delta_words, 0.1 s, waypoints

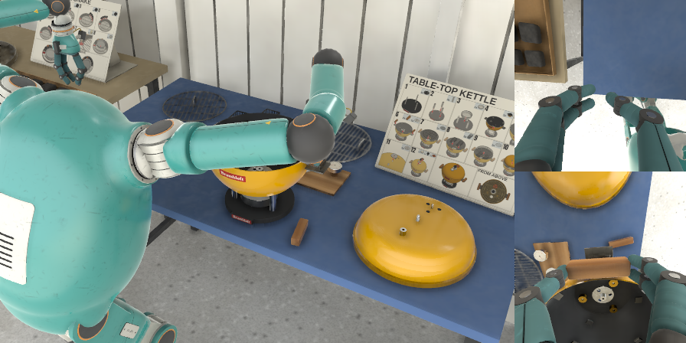R 156 760 1185, -1 100 0, -49 -1 -87, 84, tips 0 -53 145, 12 47 146, -12 48 146. L -566 736 1561, 1 100 0, 87 -1 -49, 14, tips 0 16 145, 12 -15 146, -12 -15 146. Base. Camera 987, 0 57 82, 100 1 0

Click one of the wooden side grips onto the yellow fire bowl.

R right 2 down 2 near 1 cw 1 close 15t500532497i500474497m500475497 L right 0 tipaway 0 close 1t500500500i500500500m500500500 B500500500
